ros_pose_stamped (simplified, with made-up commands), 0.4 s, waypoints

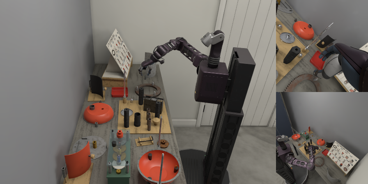R 475 -131 209, 9 -2 -100, 94 32 8, 36, tips 13 15 104, 20 63 105, 5 64 105, -8 34 56, -18 33 50. Base. Camera 251 1355 983, 15 -84 -52, -98 -19 3
pose: {position: {x: 0.4745, y: -0.1311, z: 0.2089}, orientation: {x: 0.582, y: 0.812, z: 0.019, w: 0.042}}
gripper: {position: 0.0357}
thumb: {thumb_x: 0.0128, thumb_y: 0.0151, thumb_z: 0.1044}
index: {index_x: 0.0195, index_y: 0.0633, index_z: 0.1055}
middle: {middle_x: 0.0052, middle_y: 0.0636, middle_z: 0.1052}
ring: {ring_x: -0.0084, ring_y: 0.0339, ring_z: 0.0556}
little: {little_x: -0.0180, little_y: 0.0330, little_z: 0.0501}
base: {forward: 0.0000, left: 0.0000, turn_left: 0.000}

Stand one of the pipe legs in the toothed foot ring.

pose: {position: {x: 0.4740, y: -0.1307, z: 0.2092}, orientation: {x: 0.582, y: 0.812, z: 0.019, w: 0.042}}
gripper: {position: 0.0358}
thumb: {thumb_x: 0.0129, thumb_y: 0.0149, thumb_z: 0.1045}
index: {index_x: 0.0195, index_y: 0.0635, index_z: 0.1055}
middle: {middle_x: 0.0051, middle_y: 0.0632, middle_z: 0.1052}
ring: {ring_x: -0.0085, ring_y: 0.0338, ring_z: 0.0558}
little: {little_x: -0.0178, little_y: 0.0330, little_z: 0.0494}
base: {forward: -0.0395, left: 0.1010, turn_left: -0.001}
